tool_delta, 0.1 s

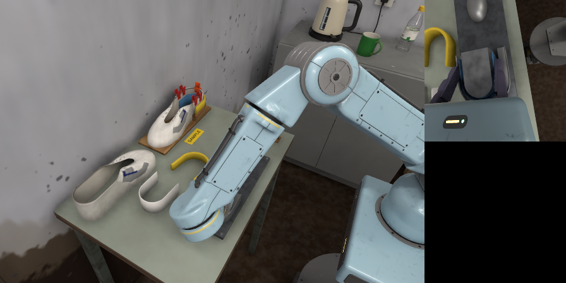R 68 582 441, 38 63 68, 87 0 -49, 65. Camera 638, 3 67 74, 100 -5 0

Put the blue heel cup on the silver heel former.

R512500490500500500500
